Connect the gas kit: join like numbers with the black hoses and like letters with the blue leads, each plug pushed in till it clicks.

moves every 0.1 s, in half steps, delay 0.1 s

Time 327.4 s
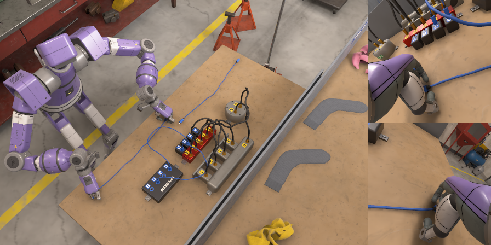C557 R385910414500600501540501408026t516519606i516575607m506544575r490540566e299867435 L464910516500600500406500535015t517474607i517432608m506456573r490460566e437856601

R500496500 L500496498
R500492500 L500492500
R500486500 L500486500
R500484500 L500484500
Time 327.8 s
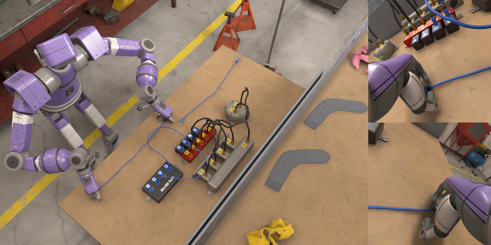C557 R384909414500600501540501408025t516519606i516575608m506544575r490540566e299866435 L464909516500600500406500535014t517473606i517433608m506456574r490460566e437856601

R500488500 L500488500
R500496500
hold
hold
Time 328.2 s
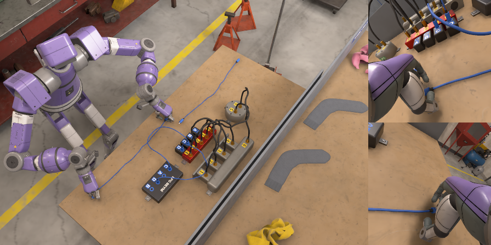C557 R384906414500600501540501408025t516519606i516575608m506544575r490540566e299866434 L464907516500600500406500535014t517473606i517433608m506456574r490460566e437855601

R500490500i500499500 L500490500
R500480498498496498500t500505499i501495499m500500498r500500499 L500480502
R498470494498488498500t500501500i500498500m500500499r500500501 L502472504
R496468490500480500500t500504500i500495500 L506468506500502500500
R497466484500472500500i500496501m500500501r500500501 L508466506500504500500
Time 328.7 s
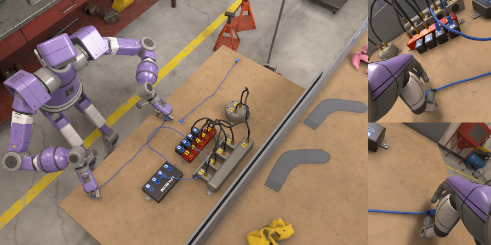C557 R384903413501600500543500410021t516522606i517571607m506544573r490540565e298864433 L464903517500600500406500535014t517473606i517433608m506456574r490460566e438854602

R497470482500468500500 L508468506500506500500
R495472480500466500500t501503500 L508470508
R495472480500464500500 L508470510500504500500
R495472480500464500500t501508498i502491496m500500498r500500498 L508470510500504500500
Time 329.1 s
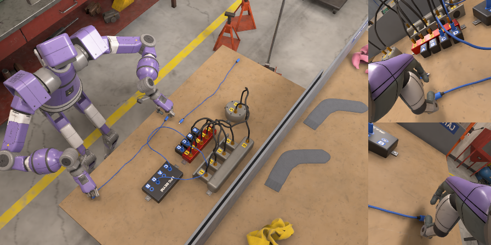C557 R384896410500600500562500422017t517524606i517568608m506544574r490540566e293857430 L466896518500600500408500538014t517473606i517433608m506456574r490460566e439850604

R497472482500468500500t500501500i500499500m500499500r500500499 L508472508500504500500
R497478486500474500500t500503499i501496499e484468491 L508476506500504500500
R498484490500480500500t500498501i499504502m500500501r500500501 L506484504
R498490494 L502492502
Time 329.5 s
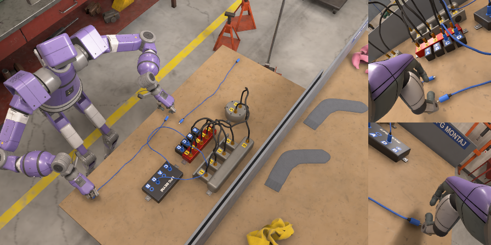C557 R383890406500600500579500439011t517528606i518564607m507543574r490540565e288849428 L467890520500600500409500541014t517473606i517433608m506456574r490460566e439846607

Rt500498501i499503501
R500500498500500498500
hold
hold
